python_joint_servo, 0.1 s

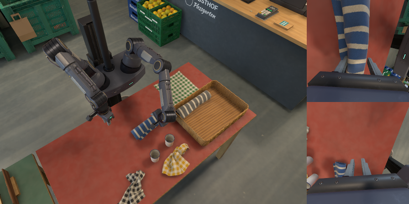R joints 3 19 -1 109 -25 53 87, 419 -267 171, 1 0 -100, -97 -25 -1, 20. L joints -7 83 19 41 -25 98 -61, 511 24 36, -58 0 -81, -81 1 58, 59. Torso joints 534. Base. Camera 1085 -428 1216, -47 36 -80, 62 78 -1
right.servo_j([0.047, 0.332, -0.022, 1.905, -0.436, 0.919, 1.524])
right.gripper.move(0.020)
left.servo_j([-0.130, 1.449, 0.337, 0.719, -0.438, 1.718, -1.069])
left.gripper.move(0.059)
torso.move(0.534)
base.move(0.000, 0.000, 0.000)

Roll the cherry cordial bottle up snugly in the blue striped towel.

left.gripper.move(0.067)
